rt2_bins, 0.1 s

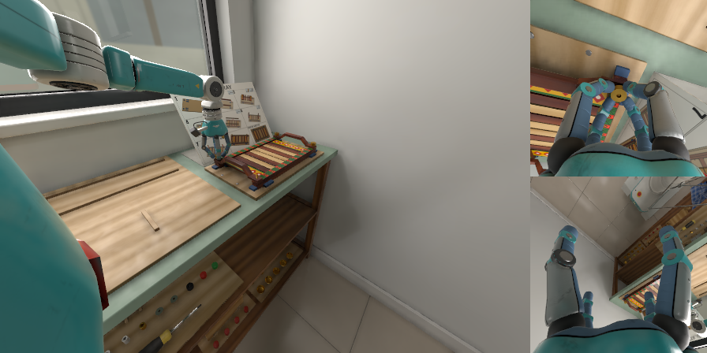R 444 -61 394, 0 0 -100, 0 100 0, 126, tips 0 -73 123, 72 0 123, 0 72 123, -72 0 123. L 463 575 62, -2 0 -100, -88 47 2, 21, tips 0 18 124, 17 0 124, 0 -17 123, -17 0 124. Base. Head 42 32. Camera 143 60 331, 63 57 -53, 67 -74 0

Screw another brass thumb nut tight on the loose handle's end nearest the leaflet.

0 128 128 128 128 128 128 0 128 128 128 128 128 128 128 128 128 128 128 128 128 128 128 127 128 89 251 128 123 123 120 128 121 128 136 121 135 128 121 128 128 128 128 128
